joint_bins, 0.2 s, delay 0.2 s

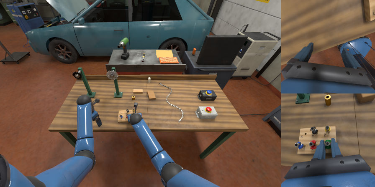R joints -35 23 70 -15 -55 -156, 625 111 50, 62 18 -76, 27 -96 -1, 23. L joints 20 22 86 0 -106 133, 539 381 71, 2 1 -100, -46 -89 -2, 94. Torso joints 734. Camera 111 8 822, 70 7 -71, 10 -100 0

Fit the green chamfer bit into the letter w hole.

128 128 129 128 127 128 102 128 128 128 128 128 128 255 128
